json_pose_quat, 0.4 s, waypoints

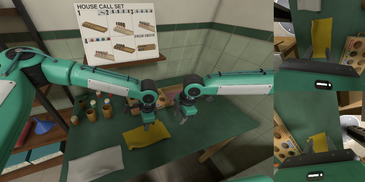R 428 -272 963, 0 0 -100, -100 -2 0, 45. L 417 -92 962, -1 0 -100, 100 3 -1, 45. Base. Head -8 40. Camera 138 -13 1416, 76 -11 -64, -14 -99 0
{"right": {"position": [0.428, -0.272, 0.963], "rotation": [0.000, 0.716, -0.698, 0.001], "gripper": 0.045}, "left": {"position": [0.417, -0.092, 0.962], "rotation": [0.004, -0.698, -0.716, 0.000], "gripper": 0.045}, "base": [0.000, 0.000, 0.000], "head": [-0.139, 0.698]}

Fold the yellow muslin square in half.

{"right": {"position": [0.429, -0.273, 0.962]}, "left": {"position": [0.418, -0.092, 0.962]}, "base": [-0.025, -0.004, 0.137]}
